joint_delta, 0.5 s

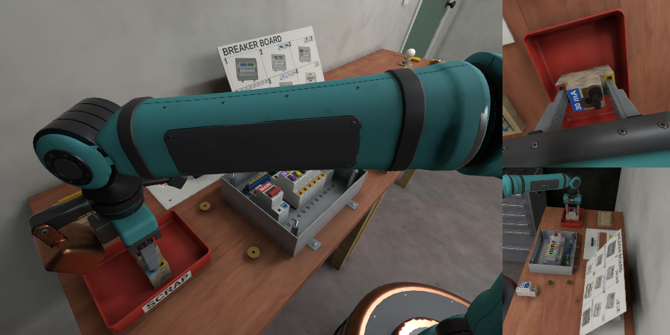R joints -19 13 88 0 79 -51, 749 236 62, 0 0 -100, -94 35 0, 60. Base. Camera 488 373 460, 31 -69 -66, -90 -43 3

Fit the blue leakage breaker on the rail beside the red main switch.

R501496450500554499500 B500500500
